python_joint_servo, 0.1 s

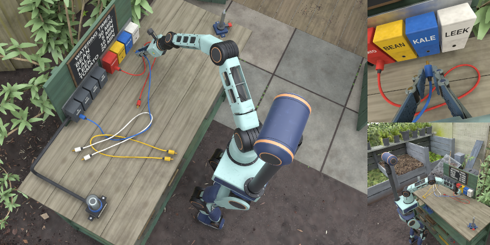R joints 43 59 21 76 29 16 -66, 731 -294 91, 66 4 -75, 7 -100 0, 18. Torso joints 389. Base. Camera 65 707 1777, 15 -40 -90, -89 -46 6
arm.servo_j([0.754, 1.021, 0.366, 1.327, 0.502, 0.286, -1.160])
arm.gripper.move(0.018)
torso.move(0.389)
base.move(0.000, 0.000, 0.000)

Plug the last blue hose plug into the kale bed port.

arm.servo_j([0.742, 1.036, 0.357, 1.305, 0.500, 0.290, -1.154])
arm.gripper.move(0.000)
